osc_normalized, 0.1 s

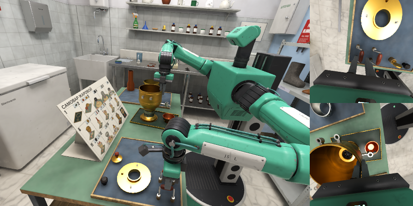R 487 17 204, 0 0 -100, -97 24 0, 4. L 477 529 84, 0 -1 -100, -13 -99 1, 23. Base. Camera 557 852 541, -3 -90 -44, -100 0 8

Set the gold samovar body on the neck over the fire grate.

[0.002, -0.001, -0.014, 0.005, -0.003, 0.007, 1.00, 0.000, 0.000, 0.000, 0.000, 0.000, 0.000, 0.59, 0.000, 0.000, 0.000]
